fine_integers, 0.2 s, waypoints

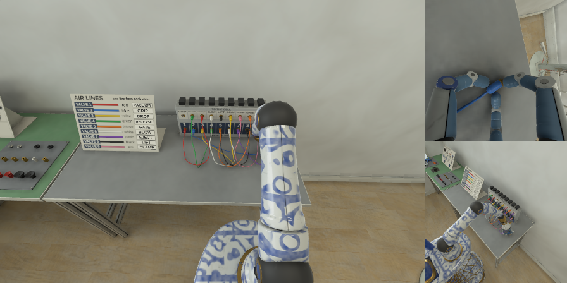R 589 -184 858, 10 -54 -84, -78 -57 27, 28, tips 0 -22 133, 19 11 133, -19 11 133. Base. Head 0 48. Camera 19 151 1596, 67 0 -74, 0 -100 0
58864,-18429,85844,23918,-11035,4494,2786,0,-2172,13270,1871,1099,13287,-1929,1133,13286,0,0,0,4,8364

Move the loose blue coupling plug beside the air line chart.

58878,-18474,85770,23908,-11010,4510,2701,0,-2059,13282,1717,1000,13290,-1899,1102,13260,20,-1,-2,-4,8364
